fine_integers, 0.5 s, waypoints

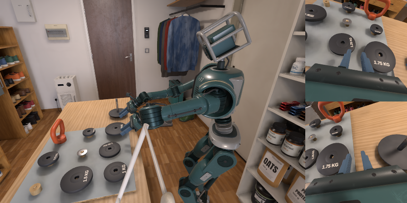R 633 82 84, 69 45 -57, 53 -85 -2, 30. L 520 263 90, 71 40 -58, 49 -87 1, 30. Base. Camera 111 922 632, 29 -86 -42, -95 -32 -1
63289,8243,8418,-24697,-6884,-12789,2968,52034,26272,9009,-25184,-6755,-13098,3008,0,0,0

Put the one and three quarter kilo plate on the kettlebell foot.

64615,9068,7007,-24701,-6877,-12798,2968,53685,27052,7454,-25200,-6743,-13087,3008,-22,13,0
